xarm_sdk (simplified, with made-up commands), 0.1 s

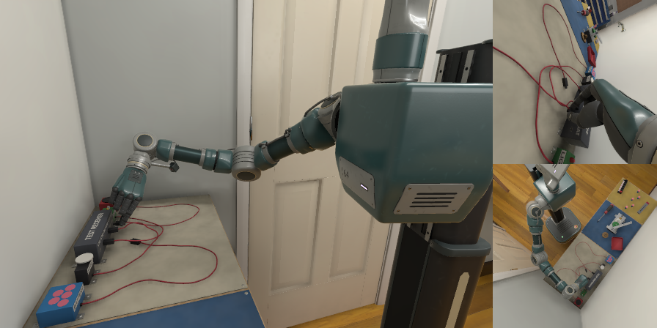R 633 -198 40, 41 19 -89, -33 94 5, 0, tips 16 36 125, 16 58 127, 6 45 63, -10 43 56, -22 42 51. Base. Camera 328 442 383, -5 -96 -28, -100 4 1
arm.set_servo_cartesian([633.2, -198.0, 40.1, 176.9, 26.6, -162.1])
arm.set_gripper_position(4)
arm.move_thumb(15.6, 35.7, 125.2)
arm.move_index(15.7, 57.6, 126.6)
arm.move_middle(6.5, 44.8, 62.9)
arm.move_ring(-10.4, 42.9, 55.7)
arm.move_little(-22.0, 41.9, 50.9)
base.move(0.0, 0.0, 0.0)

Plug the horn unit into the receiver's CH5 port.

arm.set_servo_cartesian([637.4, -198.0, 35.9, 177.1, 26.7, -162.1])
arm.set_gripper_position(0)
arm.move_thumb(16.8, 48.2, 121.3)
arm.move_index(17.6, 44.6, 122.5)
arm.move_middle(6.5, 44.8, 62.8)
arm.move_ring(-10.6, 42.6, 55.8)
arm.move_little(-21.6, 41.9, 50.9)
